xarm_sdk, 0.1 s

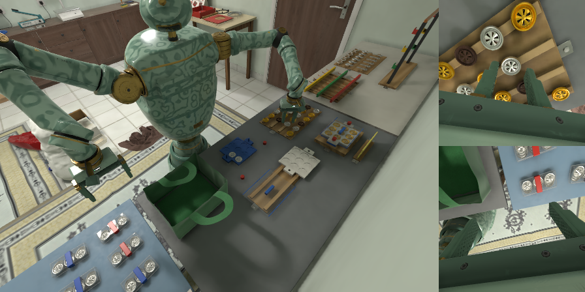R 309 -456 215, 0 0 -100, 0 -100 0, 110. L 429 377 37, 0 -1 -100, -71 -71 1, 41. Base. Camera 811 -423 741, -53 44 -73, 68 73 -6
right.set_servo_cartesian([309.4, -455.6, 215.1, -180.0, -0.1, 0.0])
right.set_gripper_position(850)
left.set_servo_cartesian([429.0, 377.4, 37.1, 179.6, -0.1, -44.9])
left.set_gripper_position(315)
base.move(0.0, 0.0, 0.0)

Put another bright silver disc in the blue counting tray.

right.set_servo_cartesian([309.7, -455.7, 215.0, -180.0, 0.0, 0.0])
left.set_servo_cartesian([428.8, 378.2, 25.0, 179.7, -0.1, -44.9])
